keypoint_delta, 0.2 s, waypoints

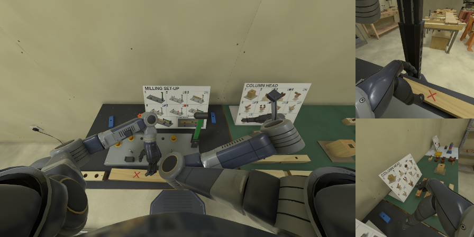R 340 413 295, -11 77 63, 98 0 17, 96, tips 15 -12 123, 21 106 124, 4 106 125, -13 107 122, -28 104 102. L -163 608 146, -44 83 -35, -62 0 79, 62, tips 15 -8 124, 23 -85 126, 6 -86 125, -10 -40 66, -21 -40 59. Base. Head 0 54. Camera 715, 0 81 58, 100 0 0

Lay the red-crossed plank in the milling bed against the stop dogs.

R500500500 L500524470502502548466502517t500500500m500500500r500500500l501500501 B500500500
